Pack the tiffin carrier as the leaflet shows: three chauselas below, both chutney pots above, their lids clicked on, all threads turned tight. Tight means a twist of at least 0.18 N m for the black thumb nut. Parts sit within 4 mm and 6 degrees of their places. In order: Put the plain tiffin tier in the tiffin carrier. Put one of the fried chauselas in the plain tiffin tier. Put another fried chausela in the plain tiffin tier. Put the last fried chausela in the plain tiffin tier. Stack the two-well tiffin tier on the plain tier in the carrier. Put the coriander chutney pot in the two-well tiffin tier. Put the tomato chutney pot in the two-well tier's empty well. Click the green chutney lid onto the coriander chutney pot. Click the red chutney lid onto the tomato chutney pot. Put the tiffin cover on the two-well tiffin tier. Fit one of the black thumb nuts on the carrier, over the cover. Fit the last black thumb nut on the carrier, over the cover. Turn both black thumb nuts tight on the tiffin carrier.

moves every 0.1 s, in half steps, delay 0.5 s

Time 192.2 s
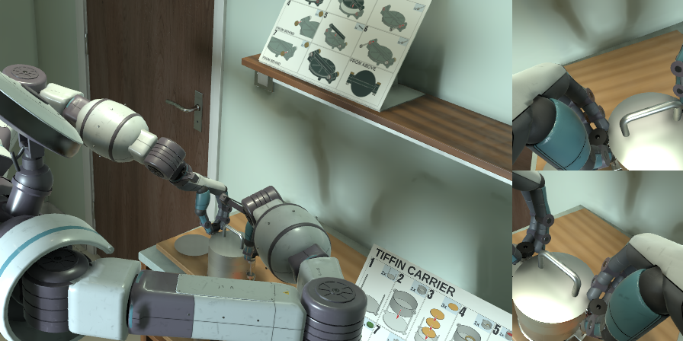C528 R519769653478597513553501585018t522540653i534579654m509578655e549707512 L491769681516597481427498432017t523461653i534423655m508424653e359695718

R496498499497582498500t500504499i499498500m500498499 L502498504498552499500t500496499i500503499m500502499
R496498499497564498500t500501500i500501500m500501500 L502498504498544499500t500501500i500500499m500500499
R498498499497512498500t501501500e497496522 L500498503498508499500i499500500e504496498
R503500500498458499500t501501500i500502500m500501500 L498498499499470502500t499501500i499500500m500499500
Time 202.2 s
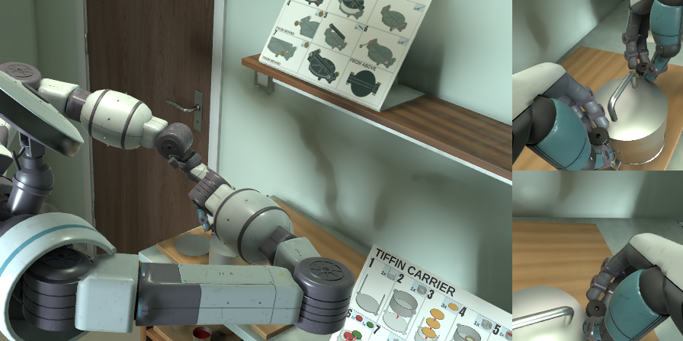C528 R519769653497597524599500513021t522536653i534578654m509577654e547714537 L492769682502596474401499490021t524463653i535420655m509422654e355693718

R502500501502434504500e500474476 L498500496502422501500t499501500
R503500502502438504500i500499500 L499498494502414501500
R505500503502442504500t500501500i500498500m500499500 L500500493502408501500t499498500i500502500
R504498505502446504500t500504500i500495500m500496500 L503502492503408502500t500496500i500505500m500504500e621508492
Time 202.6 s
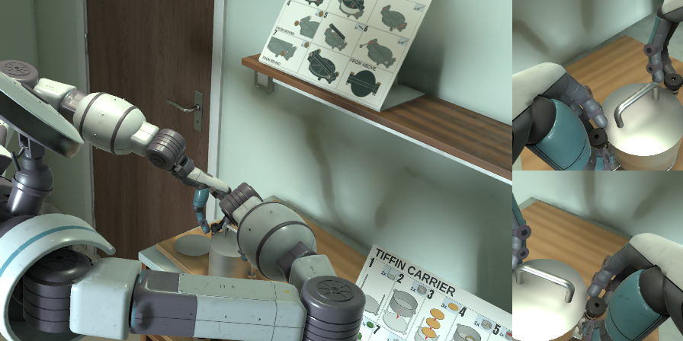C528 R519769653483597516571501571031t521532653i534585655m509583654e549710518 L492769681511596476413499452031t523467653i533416655m509415654e354692717

R502498504500452503500i500495500 L503502492502418504500t500496500m500507500e621504485
R500498503500470503500t500504500i500495500m500501500 L501500496502450504500t500496500i500505500m500504500
R497500500502492501500t500503500i500500499 L500500497502488504500t500497500i500505500m500504500
R497498498500518500500t500503500 L497500500502532504500t500496500m500499500
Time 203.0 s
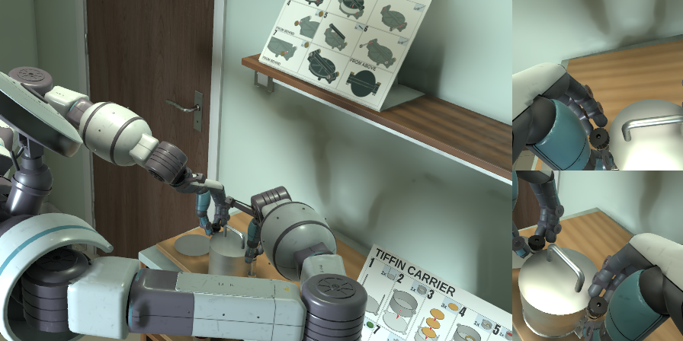C528 R519769653477597506530501595032t521532653i534585655m509584654e549706512 L491769681523596487456498410032t522468653i534415655m509415654e363696718

R497498498500540500500t500503500i500501500 L497502505502568501500t500501500i500501500m501500500e413492512
R497500498501552498500t500499500e499504484 L497502505500588500500t500493498i499504499m500504499
R497500498501556498500t500504499i499497500m500497499 L498500506498596499500t500485495i499508497m500508497
R497502498500558500500t501515496i499491498m500491498e498540499 L501502506498590499500t501481494i498511496m499509496e401500501
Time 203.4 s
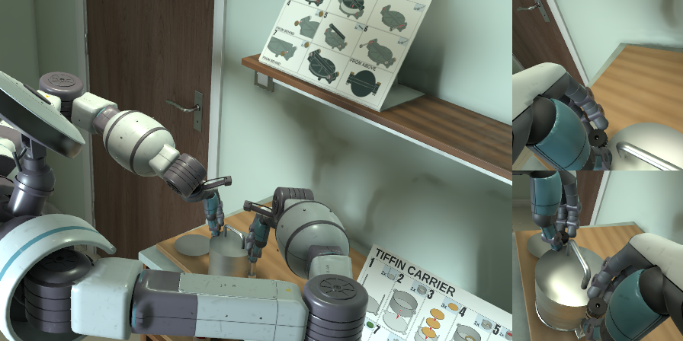C528 R520769653474597500502501600025t521536653i534581655m509582654e549707515 L492769681526596499503498400023t521464653i534421655m509420654e383698716

R500498497501560498500t502524492i498487496m500487496e497546508 L501500506497582498500t501483495
R500502497500566497500t503523492i498487496 L502500504497574498500t501482495m500508498
R500500497500576497500t503523492i498486496m499488496 L500500503497566498500i498511497m500508498
R497500498500586497500t502522492i498487496m499489496e496516571 L499498504498560499500e487488501
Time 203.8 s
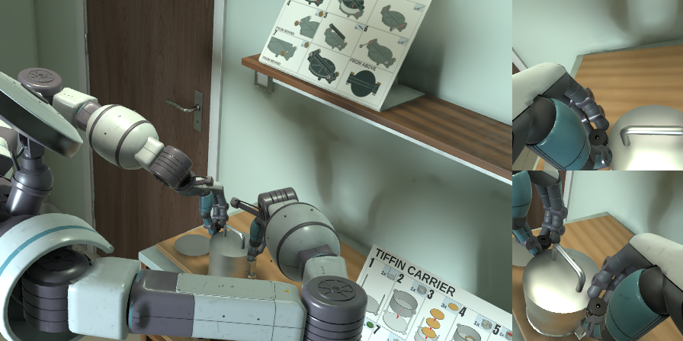C528 R519769653476597507532501595025t522538653i534583655m509584654e549706512 L492769681521597488453499412019t522461653i534422655m509421654e370696718

R496500499498590499500m499490496e494506594 L501500506498554499500t500483495i498511497
R497500500498588499500t501515495i499491498m500494498e491494606 L504500505498552499500t500489497i499508498m500505498
R498500499500582497500t500505499i500498500m500498500 L502500504498552499500t500497499i500502499m500502499
R498500499498562496500t500501500i500501500m500501500e486490586 L502500504498542499500t500500499i500499500m500499500
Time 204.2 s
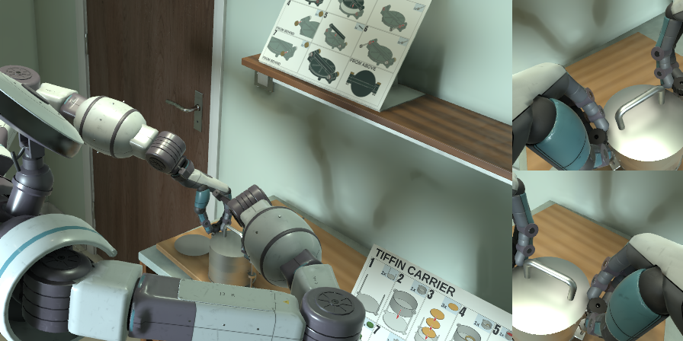C528 R519769653482597518572501569017t522543652i534580654m509580654e549714514 L492769681510597477412498453017t523460652i534423654m509423654e355696718

R501500498497506498500t500500499m500501500 L500500503498504499500t500501500
R504500498497452500500i500502500m500502500e512472445 L498500499498468499500i499500500m500499500e487482498
R506500495499424502500t500500499 L496498495500452500500t499501500i499500500m500499500
R506500495499412502500t499498500i500504500m500504500e514482394 L496498495502448501500t499503500i499497500m500497500
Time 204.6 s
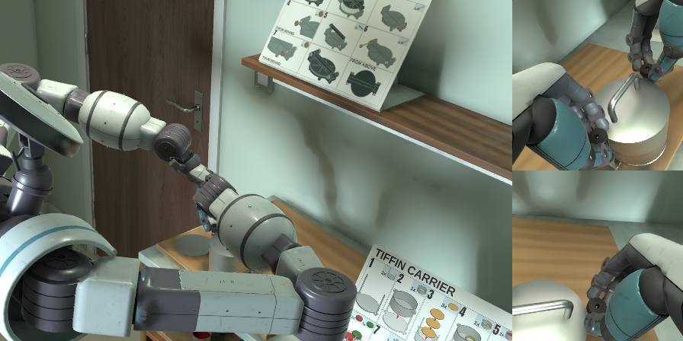C528 R518769653497596526599501511017t522542652i534580655m509579654e547716532 L492769681501597474400499492017t523460653i534422655m509422654e355694718

R506502499499408502500m500503500e510484397 L498500496500448500500t499505500i500494499m500495500
R503500502500410503500i499503499m500501499 L498500499500446500500t499505500m500495499
R503498502502420504500t500498500i500501500m500499500e502488435 L497500498502436501500i500498500m500497500e513532502
R503498502502428504500t500496500i500499500m500500501 L498500496502426501500t499502500m500500501
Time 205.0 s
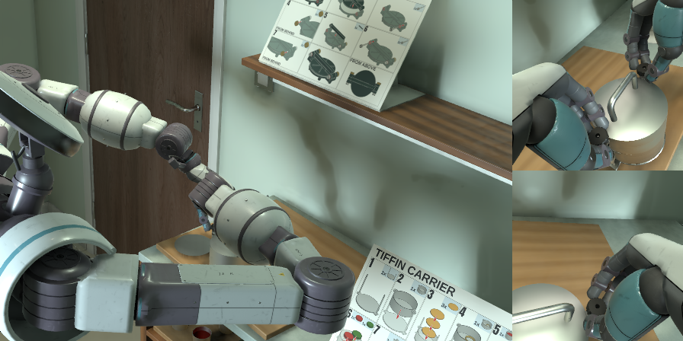C528 R519769653496597525599500516021t523539652i534582655m509580654e547714536 L492769682503596473401499488021t523462653i534420655m509420654e355694718

R503498502503432502500t499495501m500501501 L498500496502418501500i500501500m500501500
R503498502503436502500 L500500493502410501500m500501500e590506500
R503500502502442504500t499501501i500498500 L501502491502408501500t499498501i500503500m500503500
R502498504502446504500t500504500i499500500 L502500494503410502500t500497500i500505500m500505500e623502489
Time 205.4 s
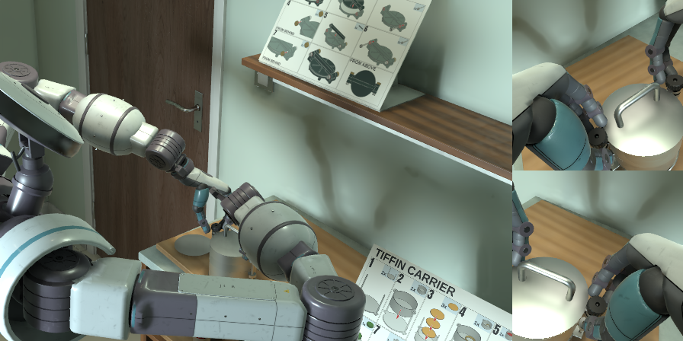C528 R519769653482597515569501573026t522538652i534586654m509583653e549710517 L491769681512596477414499449031t522467653i534415654m509415654e354693717

R499498504503456502500t500505500 L500502493502426504500t500496500i500505500m500505500
R498498503502478501500t500505500i500501500 L501500496502460504500t500495500i500505500m500505500
R497502500499502502500t499500500i501500500 L498502499502502504500i500505500m500505500
R498498499500526500500t500507498i500496499m500496499e501482488 L496502502500546503500t500496500i500500499m500500499e448490507
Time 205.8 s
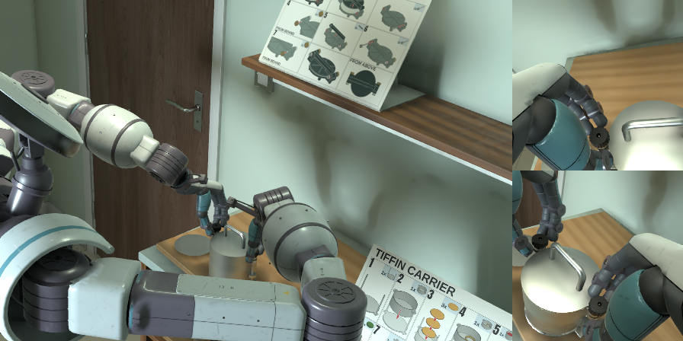C528 R520769653476597505526502596031t522533653i534585654m509584654e549708512 L491769681524596488461498408032t522468653i534416655m509415654e365698718

R498498496501544498500t502516495i499490498m500491497e500488483 L497502505499576502500t500498499i500502499m500501499
R496498495501554498500t503525491i498486497m500487495 L498502503500590500500t500492497i499505498m500504498
R497500498500558500500m500487495 L499500504501594498500t500486496i499509498m500507498e389498505
R500500497500560500500t503521492 L502500504498588499500t501481494i498513497m499510497
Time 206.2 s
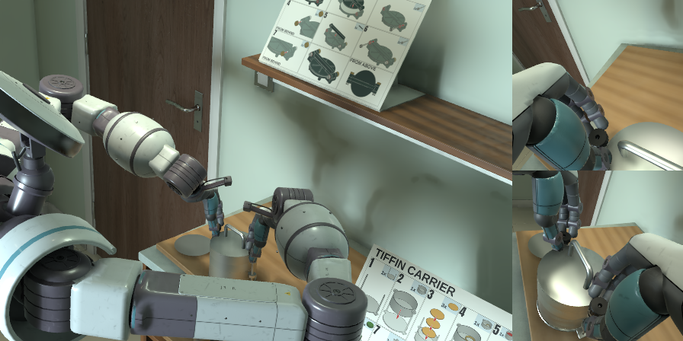C528 R520769653475597500502501600025t522538653i533585654m509584654e549709515 L492769681526596500502499400022t521463653i534421655m509421655e383700716

R500498497501562498500m499487496 L502498504497580498500t501481494
R500498497500568497500 L500500503497572498500e458490497
R498498499500578497500t503521492i498489496 L500500503497564498500t501483495m500507498
R498498499500586497500e497512581 L502498504498558499500t501485496i498511497m500506498
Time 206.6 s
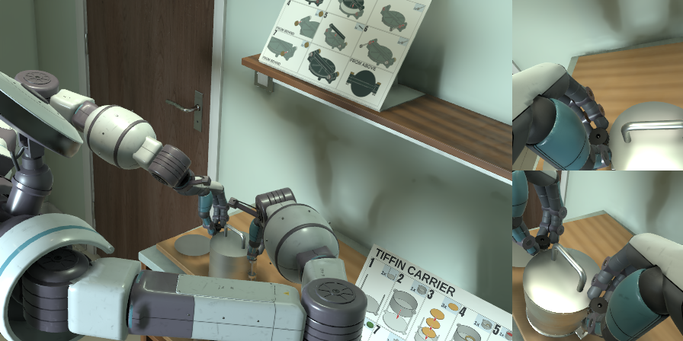C528 R519769653476597508535501594017t521543652i534580654m509582654e549708512 L492769681521597487449499414018t522461652i534421654m509423654e367698718

R496498499500590497500t502520493i498489497m500489496 L502500504498554499500t500486496i498510497m501505498
R496498499500588497500t501512497i499494499m500494498e487510608 L502500504498552499500t500492498i499506498m500503499
R497498498498580499500t500501500i500499500m500499500 L502500504498552499500t500499500i500501500m500501500
R498498499497546498500t500500499i500501500m500501500 L500500503498532499500t500501500i500500499m499500500
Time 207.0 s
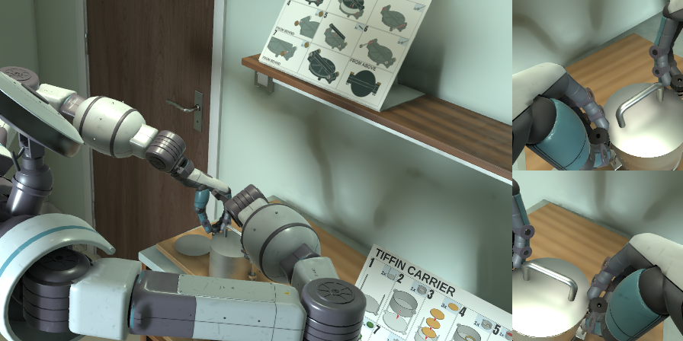C528 R519769653483597519575501566017t522543652i534580654m509581654e549710515 L492769681510597477410499456016t522460652i534422655m508425654e354696718

R501500498497488498500t500501499m500502500 L499500502497492500500i499500500
R504500498497442500500t500501499i500502500e514480429 L497498498499462502500t499501500i499500500m500499500e487478501
R506498495499418502500t500501500m500502500 L496498495502450501500m500498500
R507498497500410503500t499498500i500504500m500504500e512482393 L498498496503448500500t499504500i500497500m500495500
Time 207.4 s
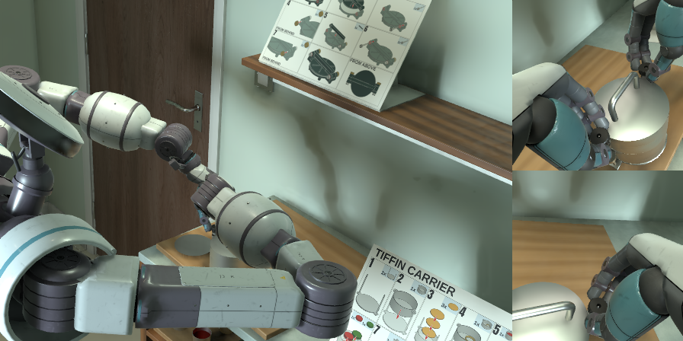C528 R519769653498596526600500506018t522542652i534580654m509580654e547713534 L492769681501597474400499495017t523460653i534421655m509424654e355696718

R504502501500410503500i500502500m500503500 L497502498500448500500t499506500i500495499m500492500
R505500503502414501500m500501500e503486423 L498502499500444500500i500496499m501492500
R503500502503422502500t500496500m500499500 L498500499500432500500i500499499m501496500e520532502
R502498501502430504500t500495501e500470468 L498498496502424501500m501500500
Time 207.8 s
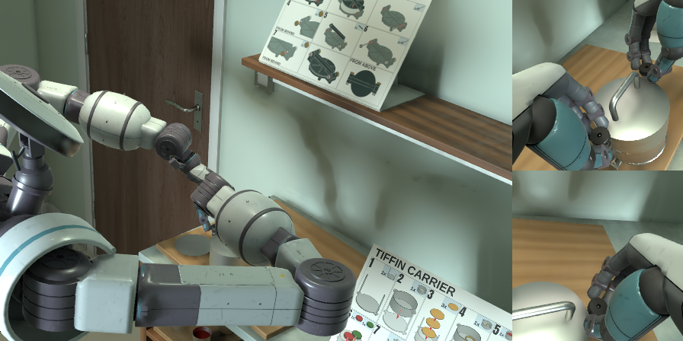C528 R519769653495597524598500521022t523540652i534582654m509582654e547713535 L492769682503596473401499485020t522462653i534419655m508423654e355695718

R504500501502436504500t500495501 L497500493502416501500
R505498503502438504500 L500500493502408501500t500501500e599508499
R503500502502442504500 L500504493500406503500e621502492
R502498504503448502500 L503502492502412504500e627490487
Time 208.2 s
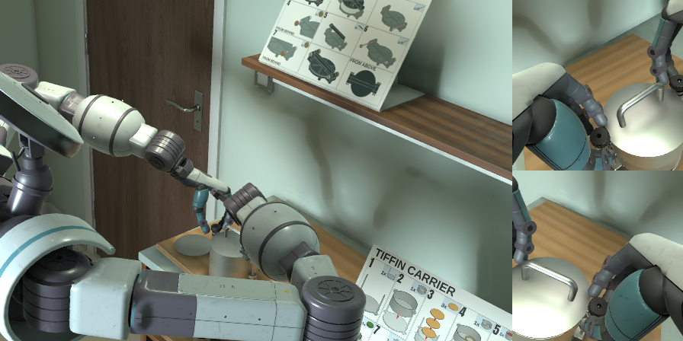C528 R519769653482597515565501576026t522538652i534584654m509585654e549710517 L492769681513596477416499446032t521467653i534415654m509415654e354695718

R500500503503462502500 L502502494504436505500e597490488
R500498503 L501498496502472504500
hold
R497498500500500500500t500499500
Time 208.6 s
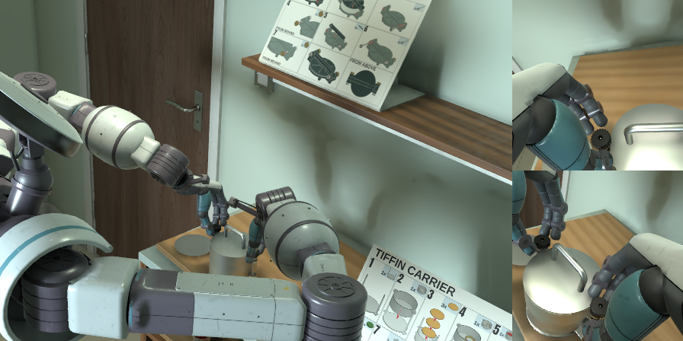C528 R519769653476597504523502597031t522533653i534584654m509584654e549705513 L491769681525596489466498406032t521468653i534415654m509416654e366700718

hold
R500500500
Rt500502500i500499500m500498500 L501502498502498501500t500499500i500501500m500502500
R503502502500496500500t500505500i500496500m500496500 L500502500500496500500t500496500i500505500m500505500
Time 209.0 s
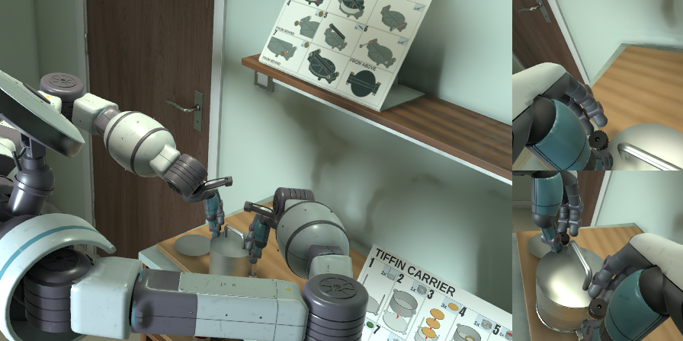C528 R520769653474597500502500600031t522533653i534584654m509584654e549707515 L492769681526597500503499400032t521468653i534415654m509416654e384698716

R506502502m500496500 L500502500500496500500i500508500
Rt500504500i500496500m500495500 Lt500496500i500504500m500505500
R500500500500506500500t500504500i500496500m500495500 L500502500500510500500t500497500i499504500m500505500
R501500498500524500500i500496500m500501500 L500502503500542500500t500496500e443494511
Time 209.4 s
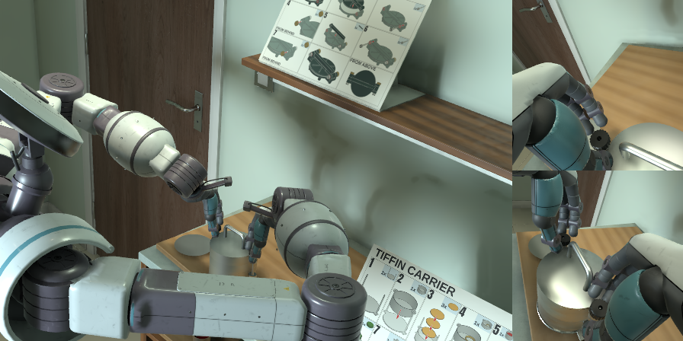C528 R520769653474597500502500600031t522532653i534584654m509584654e549707515 L492769681525597500503499400032t521468653i534415654m509416654e384698716

R500500497498542499500t500504499i500498500m500498499 L498502506500574500500m500502500
R496500495498552499500t501512496i499495498m500494497e498512482 L498502506498590499500t499499500i501500500e384496511
R497500498500558497500t502519494i498490497m500490496e498532486 L500502507498594499500t499490497i499505498m500505498
R500500497501560498500t502516495i498491497 L501500506500588497500t500482494i499510497m499509496
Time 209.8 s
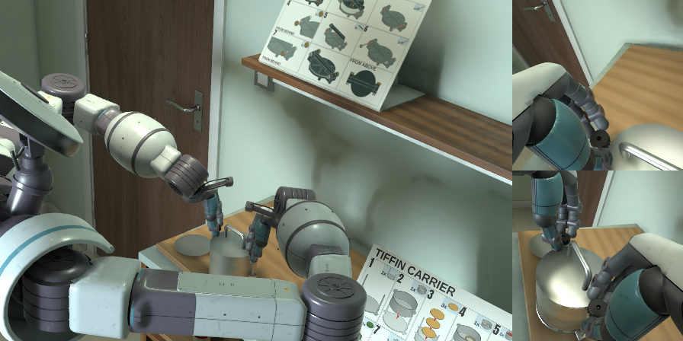C528 R520769653474597500500501600022t522537653i534580654m509580655e549707515 L492769681525597500504499400023t521465653i534422654m509422654e386699716

R500500497501560498500t502517495i498491497m499490497 L501500506498580496500t501481494
R498498499501566498500t502516495 L499500504497574498500t501483495e453490496
R498498499501578498500 L501500506497564498500
R497500498500586497500t502515495m500492497e498512575 L502500504497558498500t500485496i498510497m500507498
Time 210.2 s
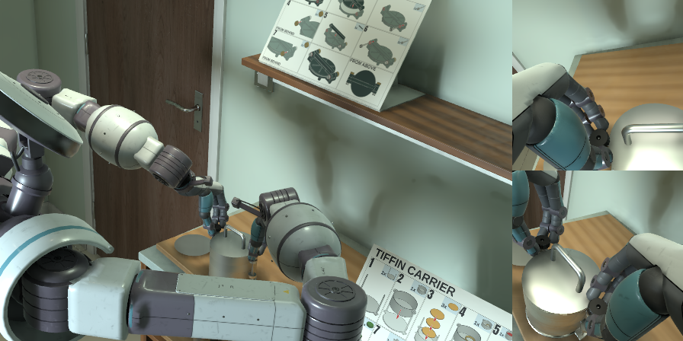C528 R520769653475597507532502595018t521541652i534578654m509579654e549707512 L492769681521597487452498412020t522464653i534422655m509424654e369697718

R496498499498590499500i499492498m500493497 L502500504498554499500t500485496m500506498
R496498499498588499500t500509498i499495499m500496499e488512607 L501500506498552499500t500491498i499506499m500504499e507498500
R497498500498580499500t500502500i500499500m500499500 L500500503498552499500t500499500i500501500m500501500
R497498500497552498500t499500500i500501500m500501500 L500500503498536499500t500501500i500500499m500500499
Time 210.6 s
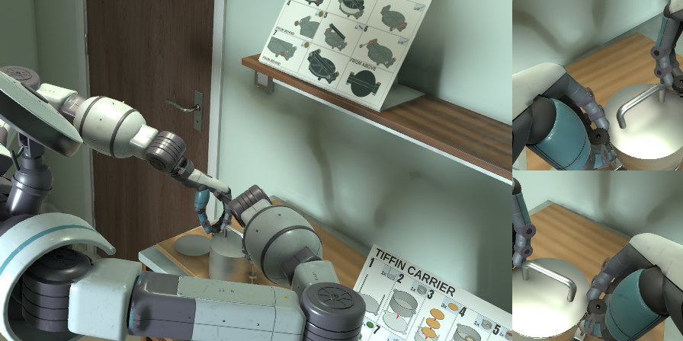C528 R520769653482597518573501568017t522540653i533578654m508578654e549712514 L492769681510597477411498453017t522461653i534422654m509425654e355696718

R500500500497494498500e502492501 L499500502498496499500i500500499m500500499
R503500500498446499500t501500500i500502500m500501500e514478439 L496500499500462500500t500501499m500499499e484480498
R503500495499420502500m500501500 L495498494502450501500t500501500i499500500m500498500
R505500496499410502500t500497500i500504500m500505500e511484395 L497498493502450501500t500504500i499497500m500495500
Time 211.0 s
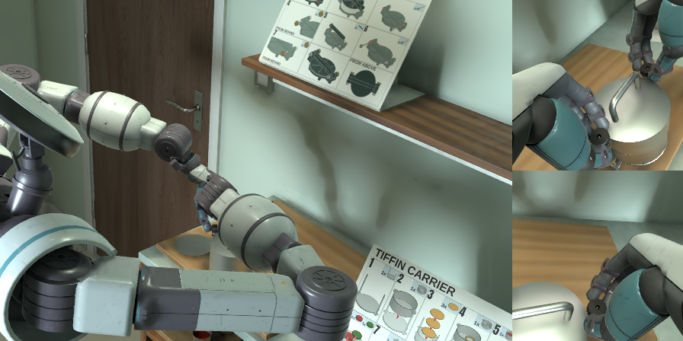C528 R519769653497596526600501510018t522539653i534578655m508577654e547715532 L492769681501597474400499492018t523462653i535421655m509425654e355695718

R504502501500410503500t500495500i500505500m500506500 L498500499500448500500t499505501i499495500m500492501
R502502504500414503500t499495500i500505500e504484422 L497500500500444500500m500492501
R502502504502422504500i500502500 L496502499502436501500i500498500m500496501e514536505
R503498502502430504500t500498500i500499500m501500500e502472467 L498498496503428500500
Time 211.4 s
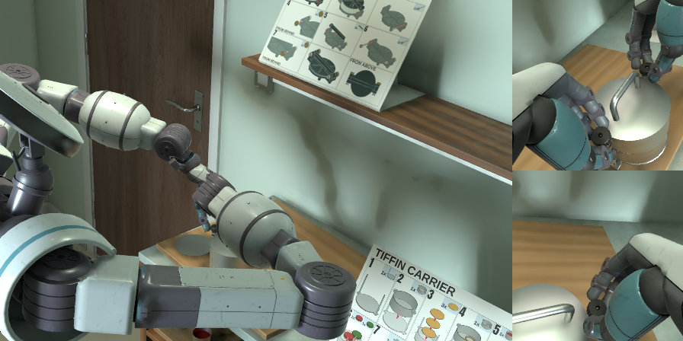C528 R519769653495597524598500521021t522538653i534580655m508579655e547715534 L492770682503596474401499484021t523463652i535420654m509424653e355694718

R504498501502436504500 L499502494502418501500
R503498502502440504500t500499500 L502498494502410501500
R503502502502442504500e500498507 L501504491502408504500e617506494
R503500507503446502500 L503502492502410504500e626488489
